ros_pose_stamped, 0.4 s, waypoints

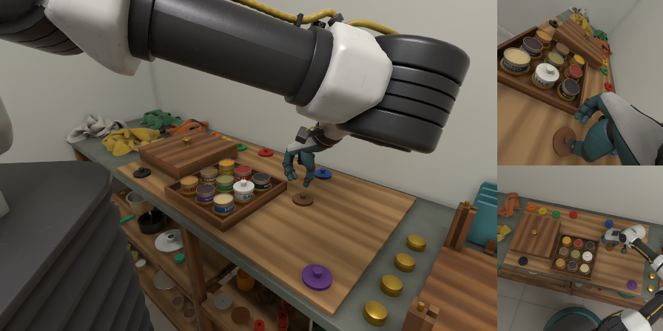R 384 -491 82, 0 0 -100, 83 56 0, 33, tips 15 23 124, 24 71 125, 7 70 126, -10 41 65, -21 39 59. Base. Camera -259 -351 456, 89 -1 -45, -3 -100 -3
pose: {position: {x: 0.3844, y: -0.4906, z: 0.0816}, orientation: {x: 0.470, y: 0.883, z: -0.001, w: 0.000}}
gripper: {position: 0.0332}
thumb: {thumb_x: 0.0152, thumb_y: 0.0226, thumb_z: 0.1243}
index: {index_x: 0.0239, index_y: 0.0710, index_z: 0.1253}
middle: {middle_x: 0.0065, middle_y: 0.0704, middle_z: 0.1257}
ring: {ring_x: -0.0101, ring_y: 0.0407, ring_z: 0.0655}
little: {little_x: -0.0212, little_y: 0.0391, little_z: 0.0592}
base: {forward: 0.0000, left: 0.0000, turn_left: 0.000}

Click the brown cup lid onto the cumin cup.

pose: {position: {x: 0.3834, y: -0.5036, z: 0.0598}, orientation: {x: 0.442, y: 0.897, z: 0.000, w: 0.000}}
gripper: {position: 0.0333}
thumb: {thumb_x: 0.0145, thumb_y: 0.0217, thumb_z: 0.1243}
index: {index_x: 0.0239, index_y: 0.0716, index_z: 0.1253}
middle: {middle_x: 0.0066, middle_y: 0.0703, middle_z: 0.1257}
ring: {ring_x: -0.0102, ring_y: 0.0406, ring_z: 0.0655}
little: {little_x: -0.0208, little_y: 0.0392, little_z: 0.0593}
base: {forward: 0.0002, left: -0.0004, turn_left: 0.001}
